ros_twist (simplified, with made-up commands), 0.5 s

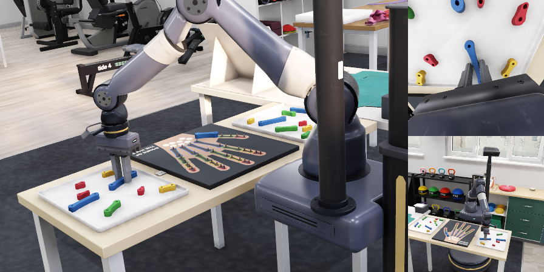R 505 310 820, 0 0 -100, 94 34 0, 19. Base. Camera -728 968 1375, 75 -57 -32, -63 -77 -10

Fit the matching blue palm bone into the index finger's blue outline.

twist: {linear: {x: -0.001, y: 0.001, z: -0.001}, angular: {x: -0.01, y: -0.01, z: 0.00}}
gripper: {position: 0.002}
cmd_vel: {linear: {x: 0.000, y: 0.000}, angular: {z: 0.000}}
